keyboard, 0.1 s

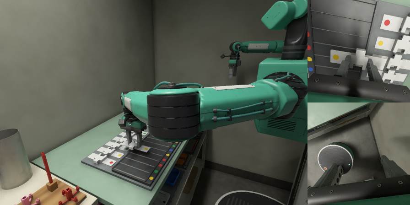R 591 197 1212, 0 100 0, 61 0 79, 110. L -102 395 637, -1 100 0, -88 -1 47, 41. Base. Camera 465, -1 30 95, 100 4 0

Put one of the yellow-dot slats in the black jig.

L> a1 s27 x10
